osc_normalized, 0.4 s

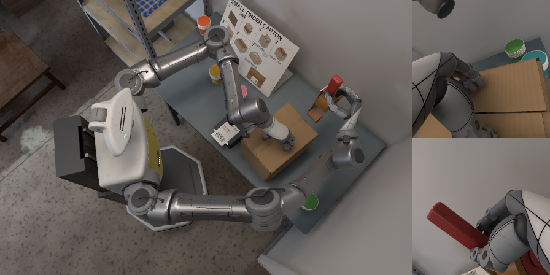R 797 -7 437, -38 93 -4, 91 38 17, 16, tips 16 32 133, 24 64 135, 7 64 135, -11 63 131. L 603 -84 219, 1 -3 -100, -80 60 -3, 73, tips 11 -6 134, 25 -96 135, 6 -96 135, -11 -96 131. Base. Camera 336 -388 1374, 0 32 -95, 97 -21 -7

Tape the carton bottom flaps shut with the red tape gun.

[0.013, 0.098, -0.358, -0.004, -0.002, 0.081, 0.98, 0.000, 0.000, 0.000, 0.000, 0.000, 0.000, 0.000, 0.000, 0.000, 0.000, 0.000, 0.000, -0.001, 0.003, 0.002, 0.000, 0.000, 0.000, -0.42, 0.000, 0.000, 0.000, 0.000, 0.000, 0.000, 0.000, 0.000, 0.000, 0.000, 0.000, 0.000, 0.000, 0.000, 0.000]
